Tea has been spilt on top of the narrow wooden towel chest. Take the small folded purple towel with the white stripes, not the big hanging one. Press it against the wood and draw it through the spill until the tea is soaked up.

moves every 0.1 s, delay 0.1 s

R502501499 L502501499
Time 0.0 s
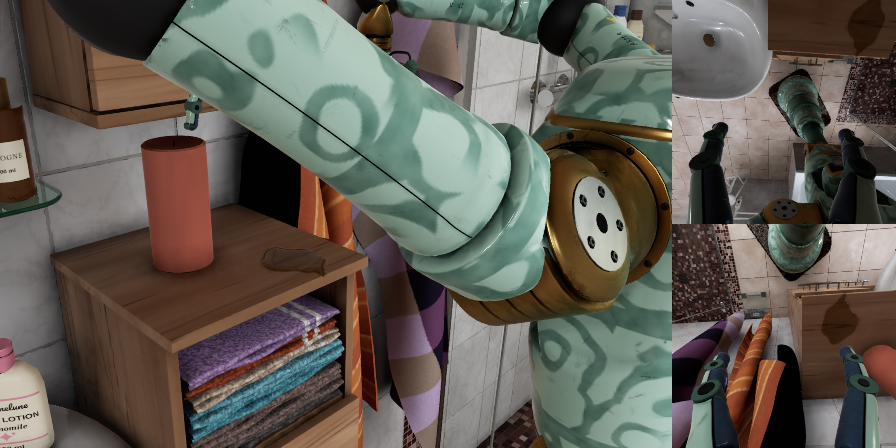C522 R515548461500600500430500429083t500451596i500549597e578515461 L480529387500600500570500571083t500550596i500451597e480501325

hold
Re497497499 Le500496503
R501502499e497495500 L501502499e499494503
Re497493500 Le498492502
Re498492501 Le498490502
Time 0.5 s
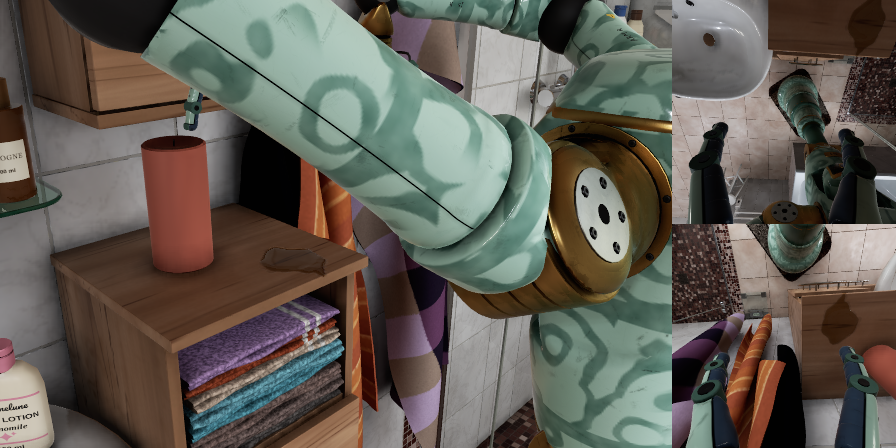C522 R515548461500600500430500429083t500450596i500549597e578514461 L480529387501600500570500571083t500550596i500451597e480500324

Re498490501 Le497488502
Re498489501 Le497487502
Re498488501 Le497486502
R502502500e498488502 Le497485502
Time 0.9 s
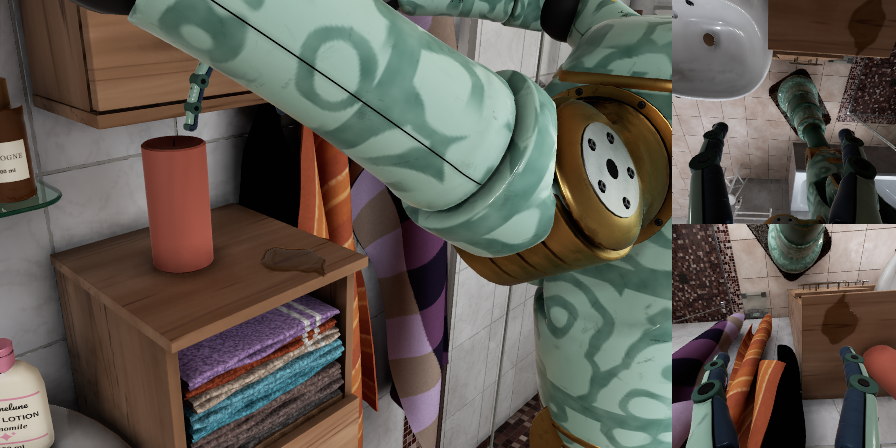C522 R515548461500600500430500429083t500450596i500549597e578510462 L480529387501600500570500571083t500550596i500451597e479495324

Re498487502 Le496484502
Re498486501 Le496484503
Re497486501 Le497484503
R502501499e497488501 Le497484503
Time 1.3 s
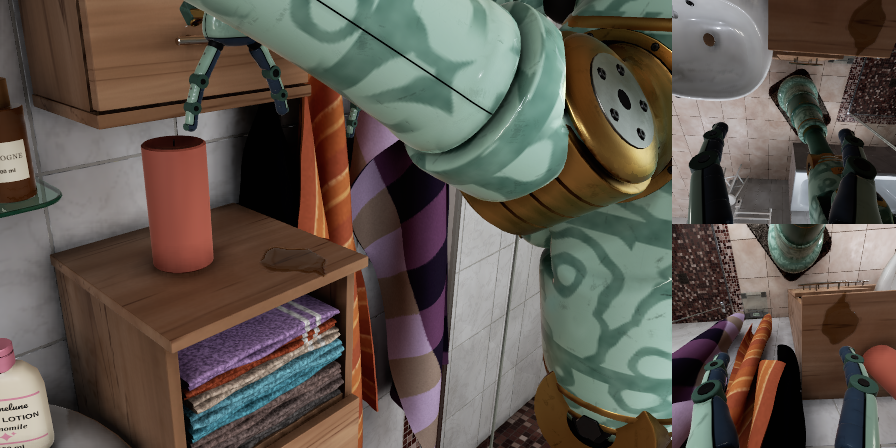C522 R515548461500600500430500429083t500450596i500549597e579504463 L480529387501600500570499571083t500550596i500451597e477489323

Re497487501 Le497484503
Re497488501 Le497485504
Re497490500 Le497487504
Re497491500 Le498490504
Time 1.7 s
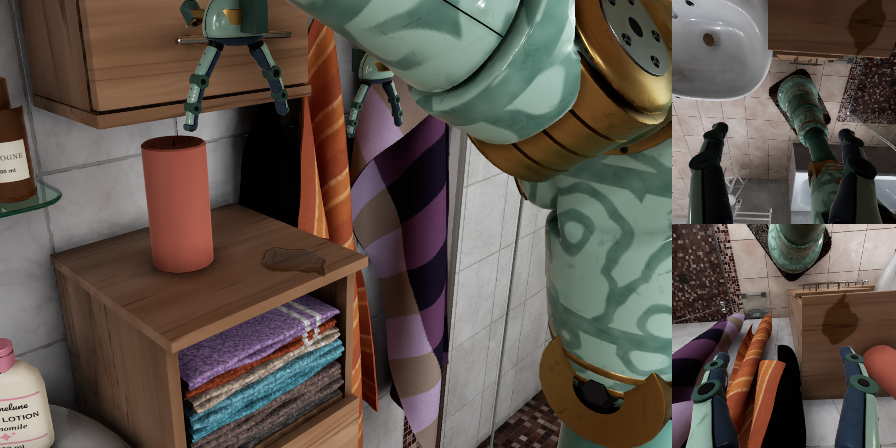C522 R515548461500600500430500429083t500450596i500549597e578500464 L480529387501600500570500571083t500550596i500451597e475483324

R502500499e497493500 L502500500e499491503
Re497495499 Le499493503
hold
hold
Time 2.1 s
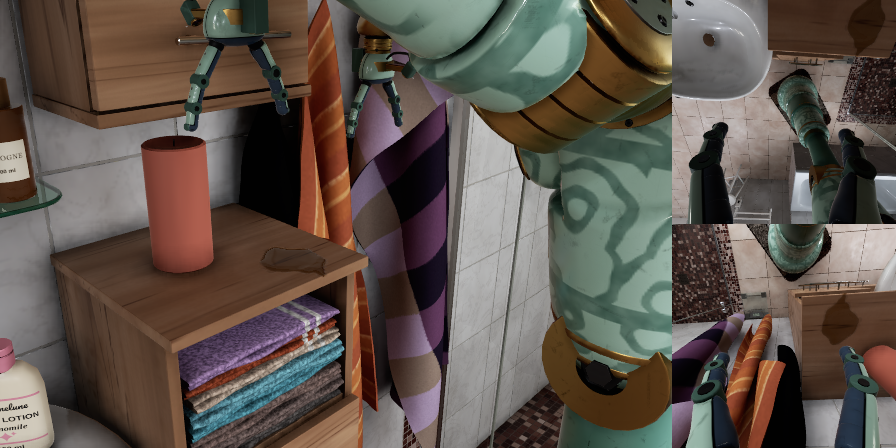C522 R515548461500600500430500429083t500450596i500549597e578498464 L480529387501600500570500571083t500550596i500451597e475481324

L501500499
hold
hold
hold
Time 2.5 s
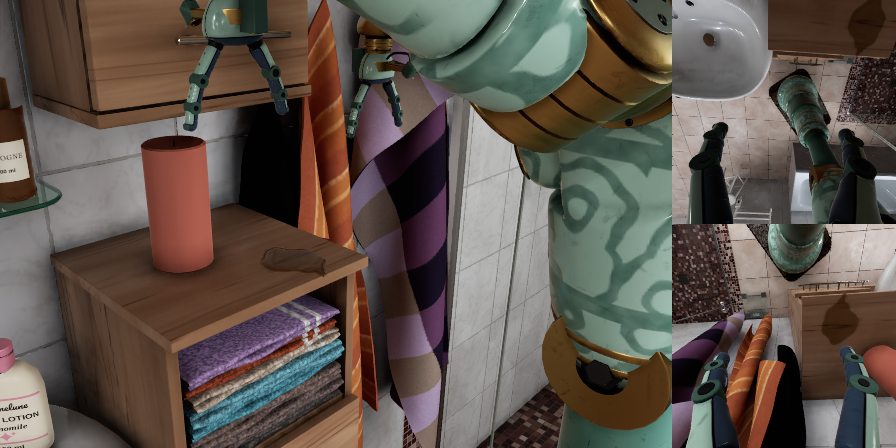C522 R515548461500600500430500429083t500450596i500549597e578498464 L480529387501600500570500571083t500550596i500451597e475481324

Re497503500
R501500499e498513502
Re497523503
R502501500e497525502
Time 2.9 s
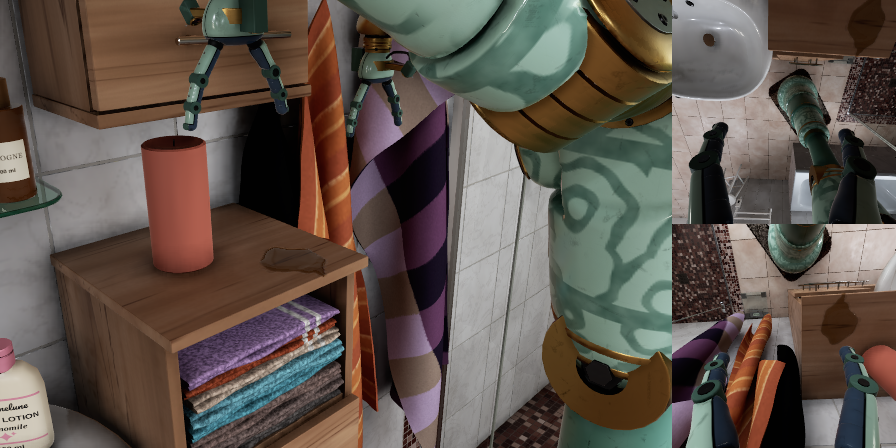C522 R515548461500600500430500429083t500450596i500549597e578504465 L480529387501600500570499571083t500550596i500451597e475481324

Re497525501 Le500498503
Re495525499
Re493524498
R502504496500501501500t500505500i500493500e497523498
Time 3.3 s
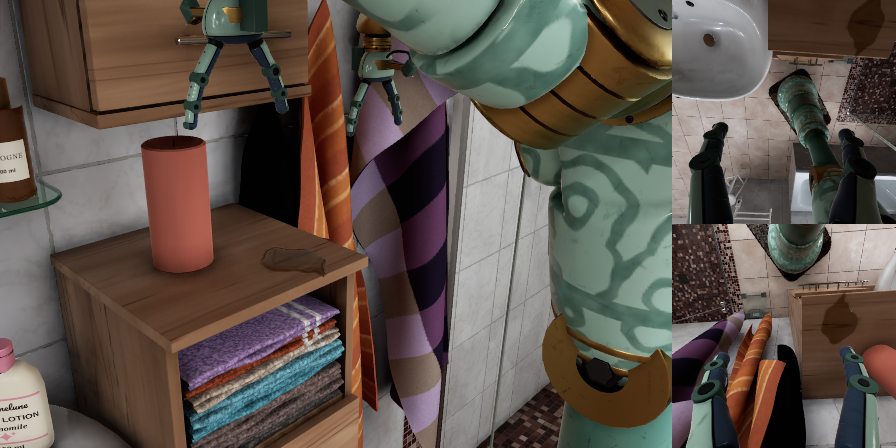C522 R515548461500600500430500429083t500450596i500549597e578515465 L480529387501600500570500571083t500550596i500451597e475481324

R504512484497505506500t500512500i500488500e504521499
R506521472494509510500t500512500i500489500
R507524469493511512500t500510499i500490499
R506525469492511512500t500507500i500489500
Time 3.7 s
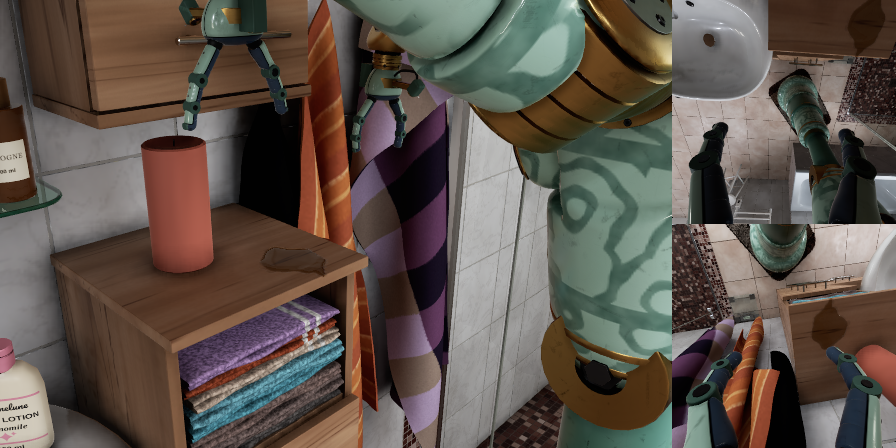C522 R516555451487599494423486438062t500463597i500537597e583525465 L480529387501600500570499571083t500550596i500451597e475481324

R504525470492511512500t500505500i500489500
R502525472493510512500t500505500i500488500e513523494
R501523475493509511500t500505500i500488500e509546483
R500521477493509510500t500506500i500495500e506562471
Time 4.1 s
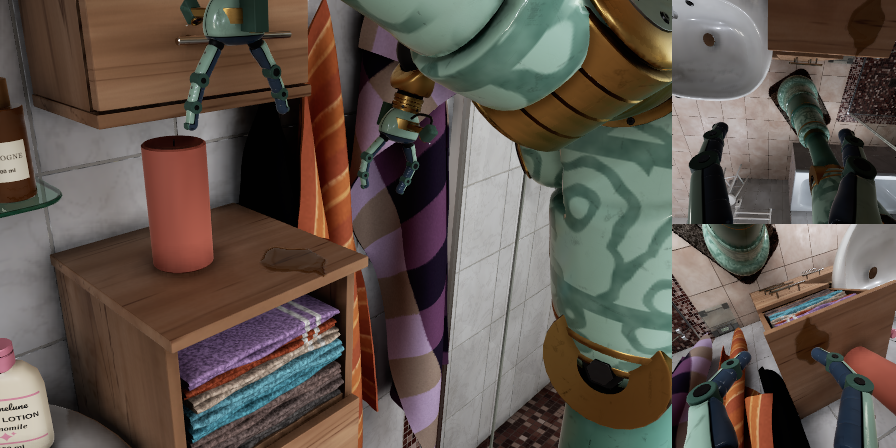C522 R516565439469594486419466452042t500470596i500523597e590538461 L480529387501600500570500571083t500550596i500451597e475481324

R500522480493510511500t500508500i500495500e507561464
R500524480493511511500t500508500e510551461
R499525480493511512500t500505500e511541461
R497524481493511512500t500503500e512532463
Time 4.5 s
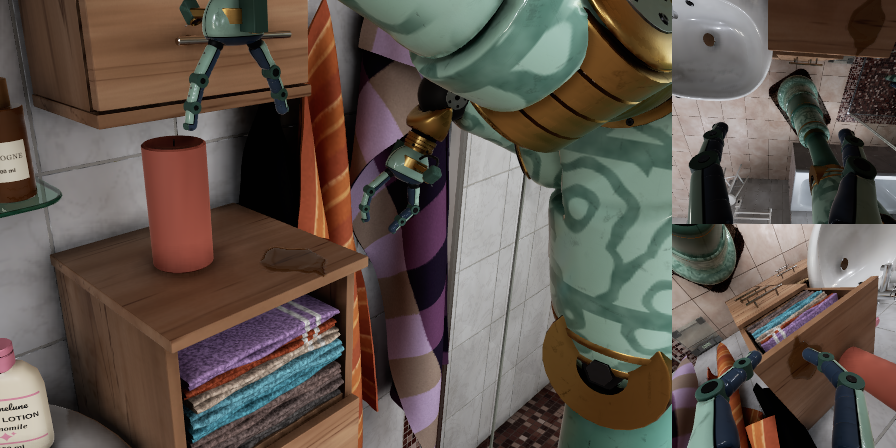C522 R515574431451586483420448470029t500478597i500519597e595562445 L480529387501600500570499571083t500550596i500451597e475481324

R496524484493511512500t500505499i500492498e512525466
R495524486493511512500t500502500i500499500e512520468
R494524488493511512500t500501500i500501500e511518466
R493524490492511512500e508517463
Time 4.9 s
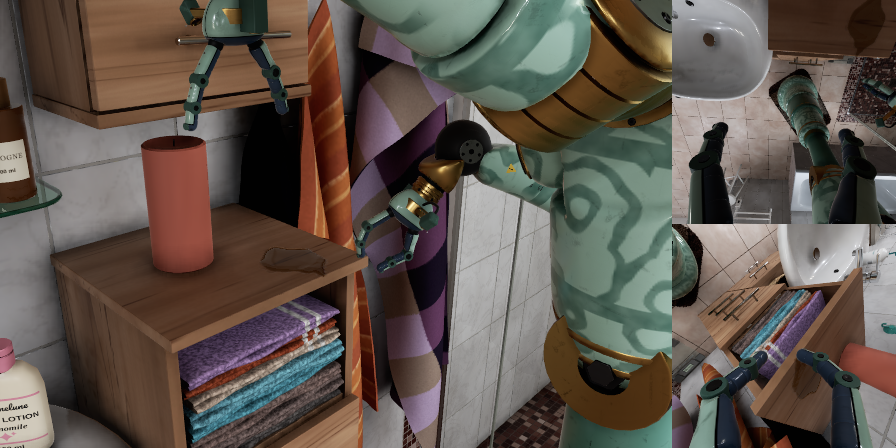C522 R512584425434574484427432489024t500481596i500516597e601572429 L480529387501600500570500571083t500550596i500451597e475481324

R492525492492511512500e505515461
R491525494493511512500e501513460
R489525494493511512500e496511458
R487525492493511512500e490508456
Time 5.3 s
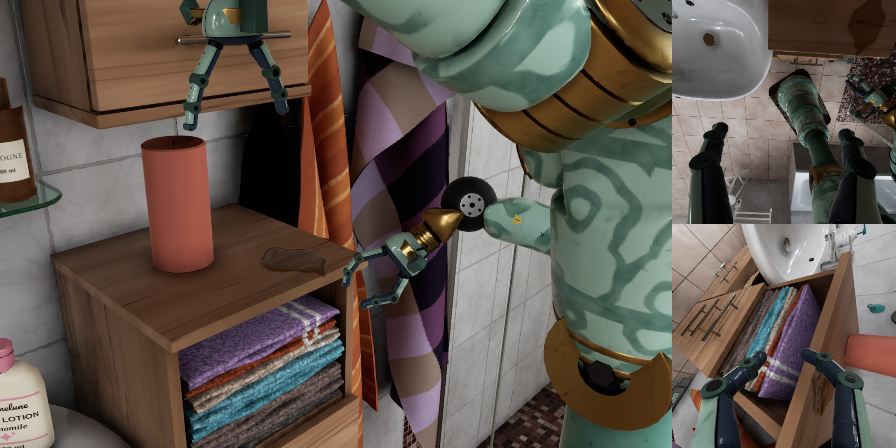C522 R507594422420559488440420509026t500481596i500518597e603578411 L480529387501600500570500571083t500550596i500451597e475481324

R485525492493511512500e486505457
R483524492493511512500e482503462
R482524493493511512500e482501476
R482524494493511512500
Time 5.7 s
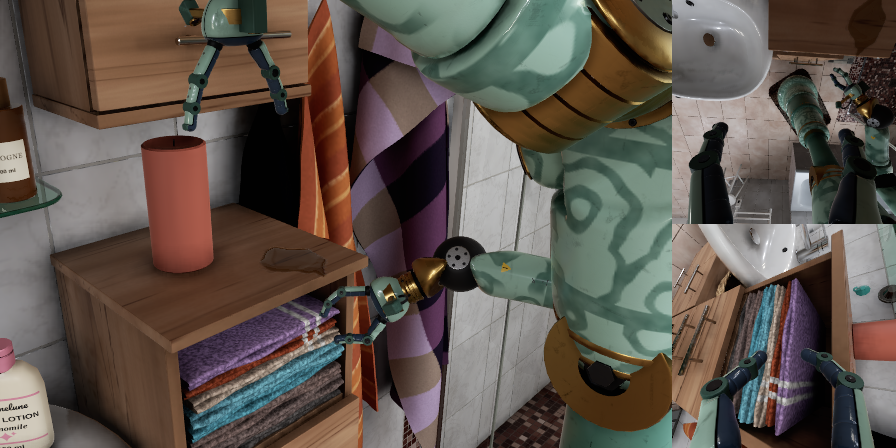C522 R499604419410543497458413526026t500481596i500518597e596579396 L480529387501600500570499571083t500550596i500451597e475481324

R488518497495508509500
hold
hold
hold
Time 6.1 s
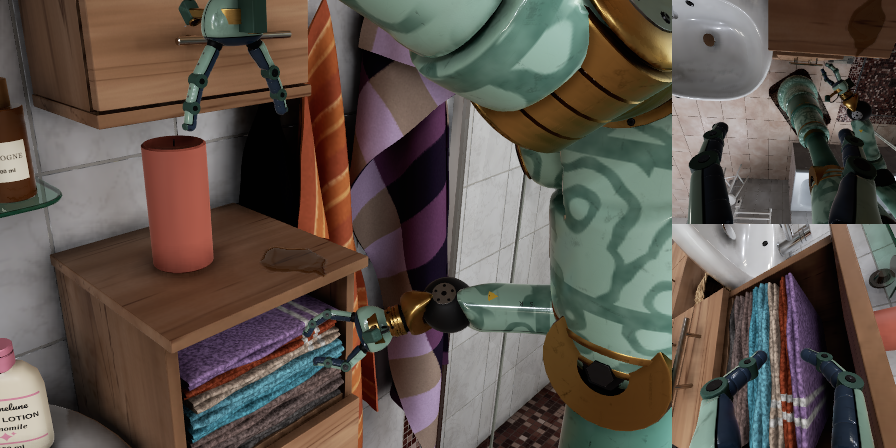C522 R496608418407536502467411533026t500481596i500518597e594579396 L480529387501600500570500571083t500550596i500451597e475481324

hold
hold
R501502500
R502503501
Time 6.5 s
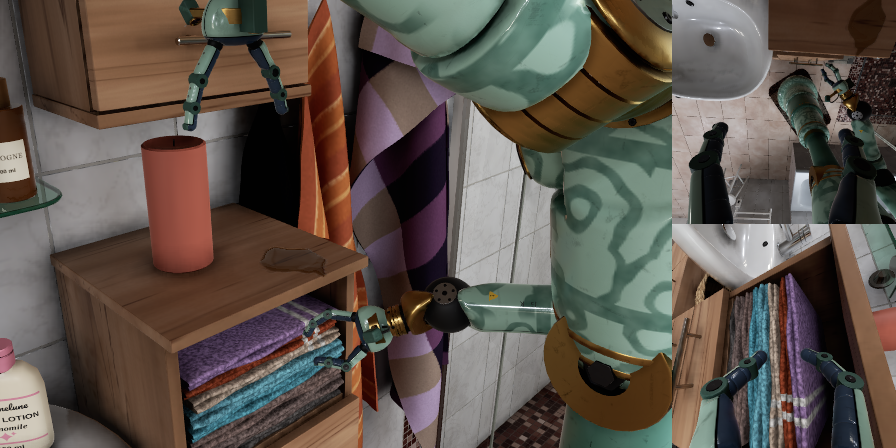C522 R496608418407536502467411533026t500481596i500518597e594579396 L480529387501600500570499571083t500550596i500451597e475481324

hold
hold
hold
hold
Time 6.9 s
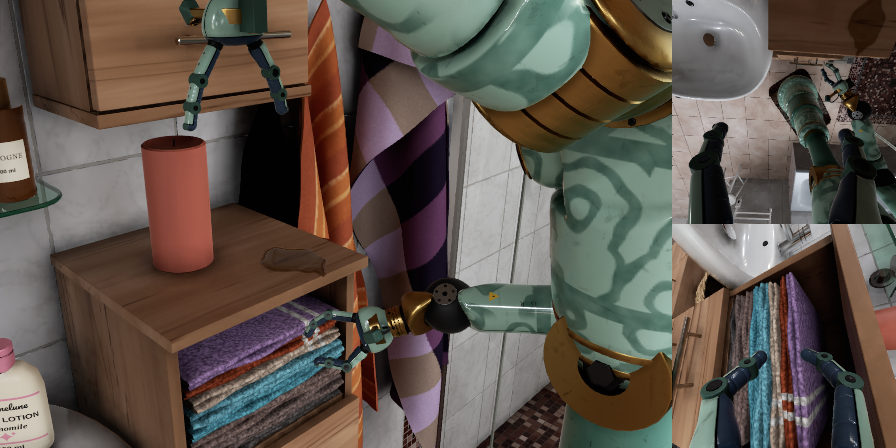C522 R496609418407536502467411533026t500481596i500518597e594579397 L480529387501600500570499571083t500550596i500451597e475481324

Re500500503
Re502500509
R497503502499500499500e496500511
R486507508497500498500e482500511
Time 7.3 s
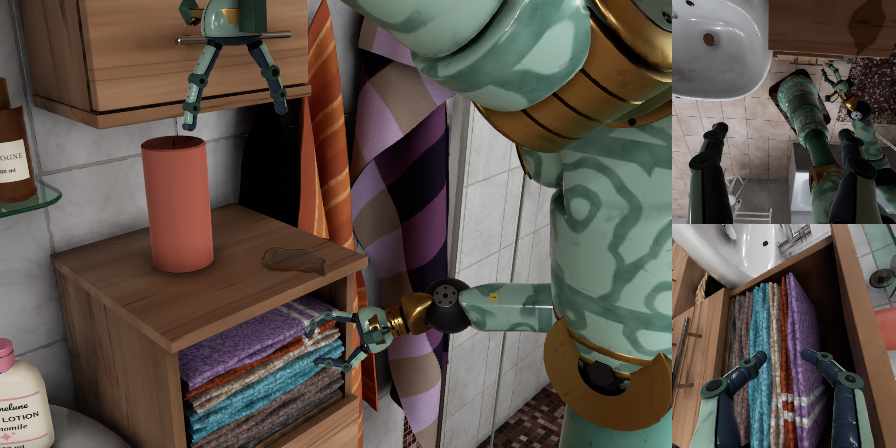C522 R495609418407536502466412533026t500481596i500518597e595579400 L480529387501600500570499571083t500550596i500451597e475481324

R478510513497500497500e472499512
R476509515497499497500
R479507516497499497500
R483505516498500498500
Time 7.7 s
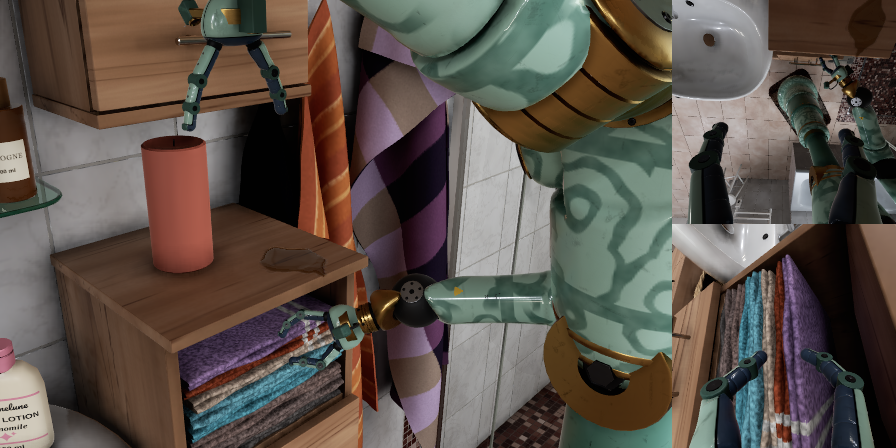C522 R485612424409541499462415537026t500481596i500518597e583578407 L480529387501600500570499571083t500550596i500451597e475481324

R488504513498500499500
R493503509
R498500505502500502500
R501494501507500507500
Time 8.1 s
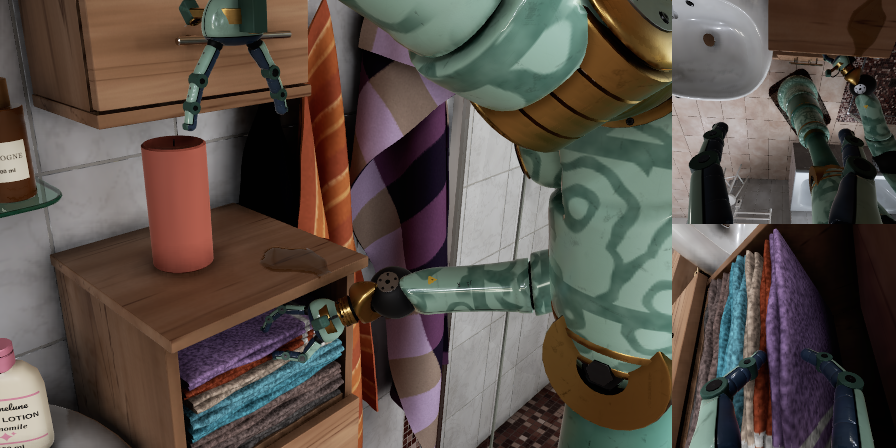C522 R481612428409541499462415537027t500480597i500518597e579576411 L480529387501600500570499571083t500550596i500451597e475481324

R502490498510500511500t500501500e508500511
R501488497511500512500e508496525
R501491498511500511500e503488543
R502499501511501511500
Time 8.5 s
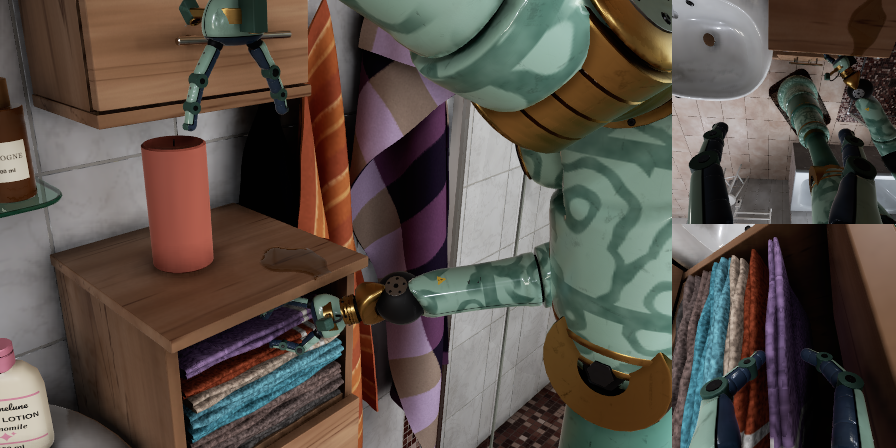C522 R481607427403525504477406523026t500481597i500518597e582574422 L480529387501600500570499571083t500550596i500451597e475481324

R501505505511501511500
R498505505510499511500
R495503505508499509500
R494502506505500505500
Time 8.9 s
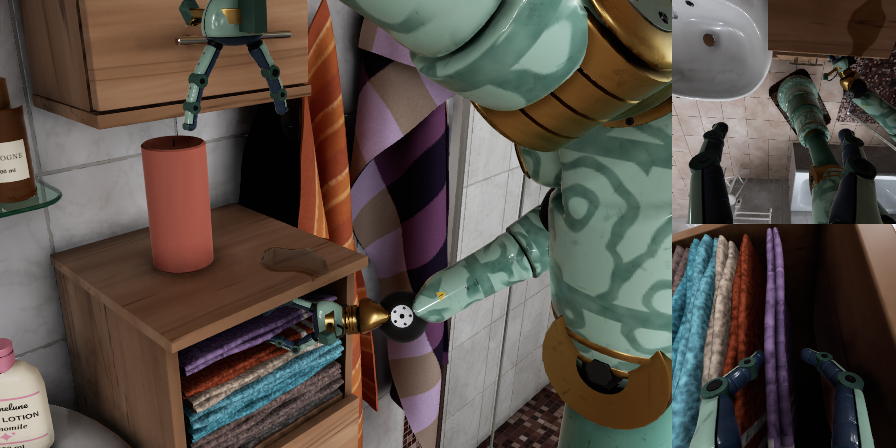C522 R480608430401509507491401509026t500481597i500518597e575569430 L480529387501600500570499571083t500550596i500451597e475481324

R493502507
R496502506
hold
hold
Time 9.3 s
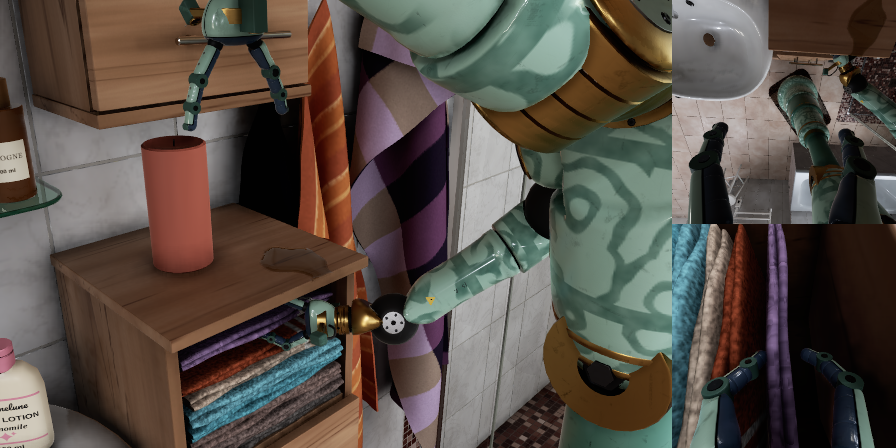C522 R478608432401508508492401507025t500482596i500518597e572568430 L480529387501600500570499571083t500550596i500451597e475481324

hold
hold
Rt500505500i500495500
hold
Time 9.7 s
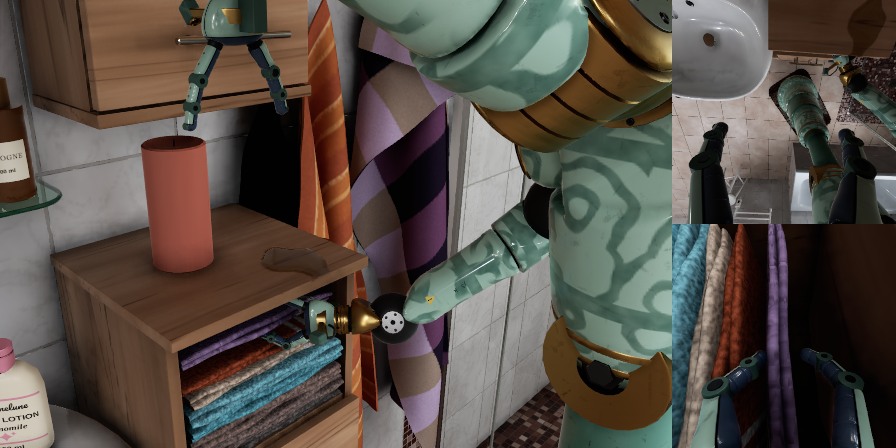C522 R478608432401508508492401507024t500483597i500518597e572568430 L480529387501600500570499571083t500550596i500451597e475481324

Rt500505500i500495500
Rt500506500i500495500
Rt500506500i500495500
Rt500502499i500498499
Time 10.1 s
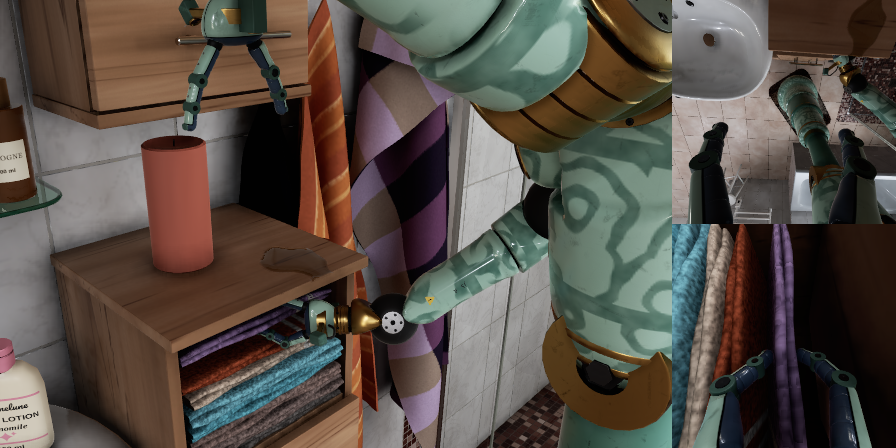C522 R478608432401508508492401507014t500488597i500513597e572568430 L480529387501600500570499571083t500550596i500451597e475481324

Rt500511495i500482492
Rt500521488i500470480
Rt500526482i500465471
Rt500526482i500466472
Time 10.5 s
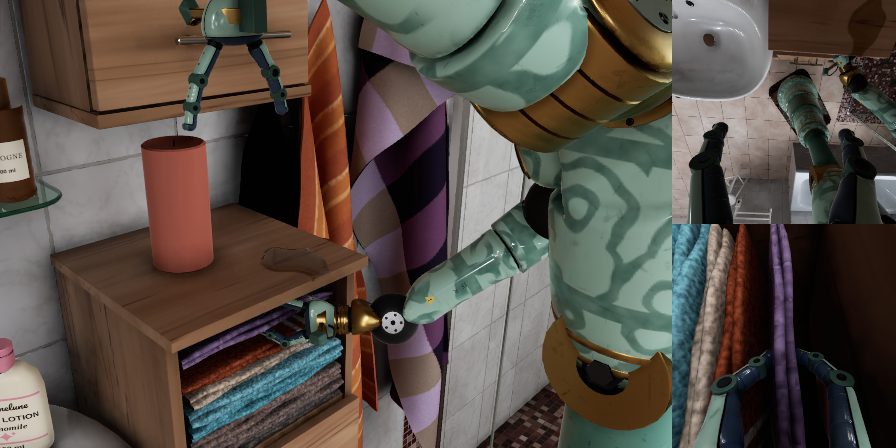C522 R478608432401508508492401507011t500489596i500511596e572568430 L480529387501600500570499571083t500550596i500451597e475481324

Rt500526482i500466473
hold
Rt500525483
R503502499
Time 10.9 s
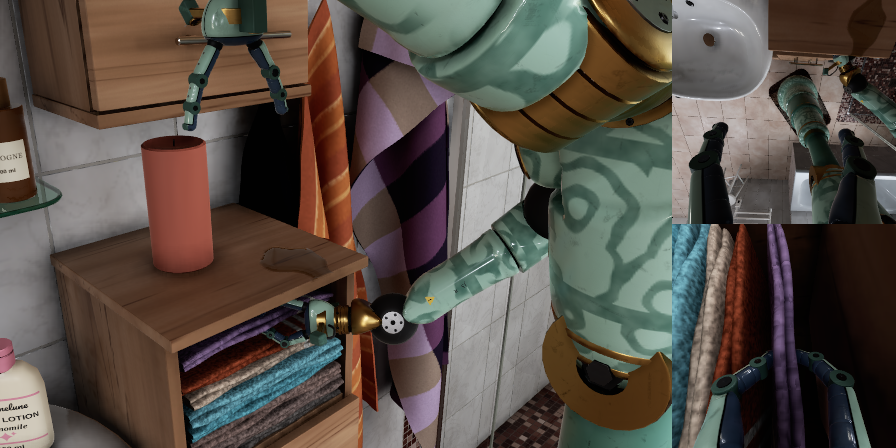C522 R478608432401508508492401507010t500490596i500511596e572568430 L480529387501600500570499571083t500550596i500451597e475481324

R511503490499500499500
R521503481498500498500
R529502473496500496500
R532500469495500495500
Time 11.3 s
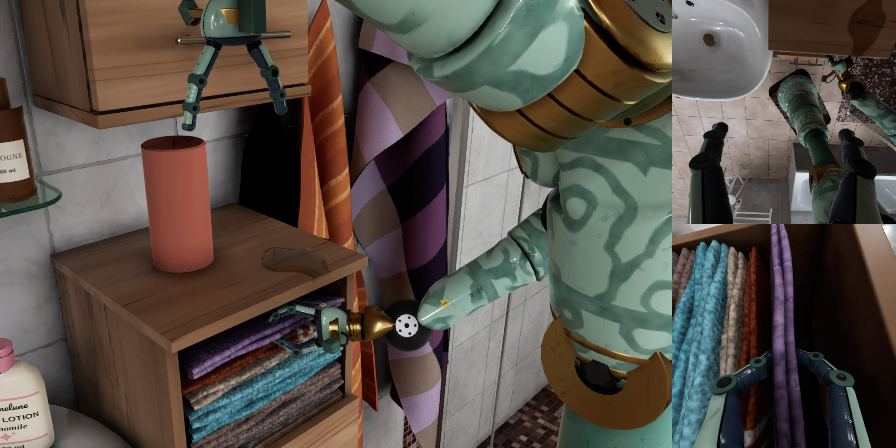C522 R485609424401512508489401511010t500490596i500511596e582572428 L480529387501600500570499571083t500550596i500451597e475481324

R530497470493500494500
R527494474492500493500e537511474
R521488479492500493500e527503492
R515484485491500492500e512492519
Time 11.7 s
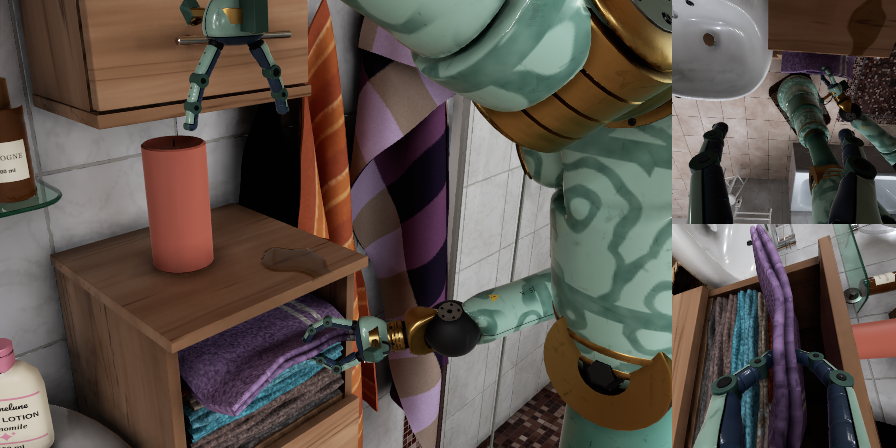C522 R496605413403522506480405522010t500490596i500511596e597576420 L480529386501600500570499571083t500550596i500451597e475481324

R512483490489500489500e500484538
R510476494488501487500
R508467496487501486500
R507459497487498486500
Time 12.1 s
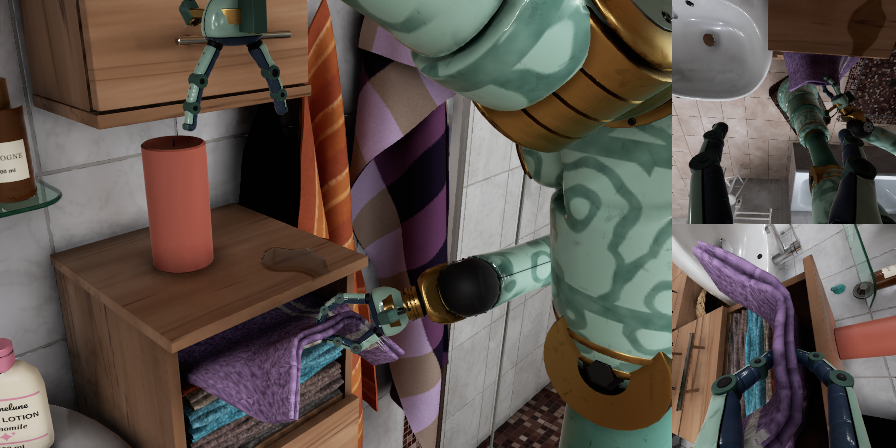C522 R500593410408540502464415538010t500490596i500511596e596568436 L480529387501600500570500571083t500550596i500451597e475481324

R506455500488496487500
R507456507489494487500e484461543
R508457515489493488500e488453543
R510459522490493489500
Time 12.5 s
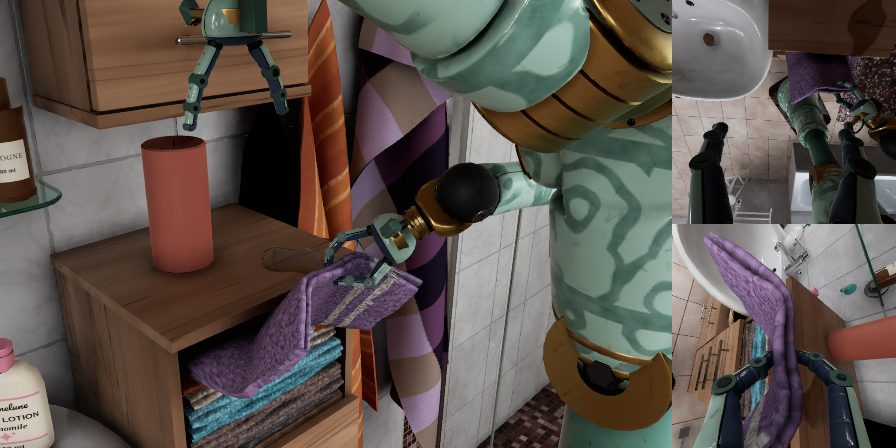C522 R502574413418556487445431547010t500490596i500511596e591553453 L480529387501600500570499571083t500550596i500451597e475481324

R511462525491492489500
R511465526492493490500
R509469523493494492500
R506481514
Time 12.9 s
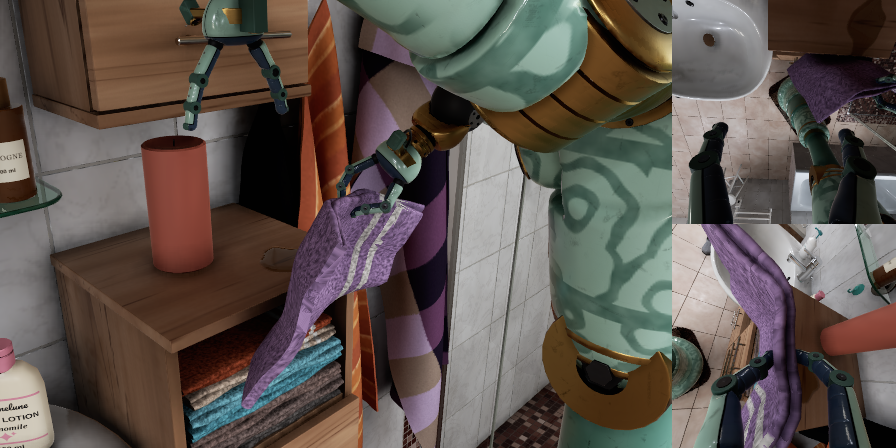C522 R507560423429565472431446548011t500489596i500511596e594534463 L480529387501600500570500571083t500550596i500451597e475481324

R502491504498499499500
R503495498i500466471
hold
hold
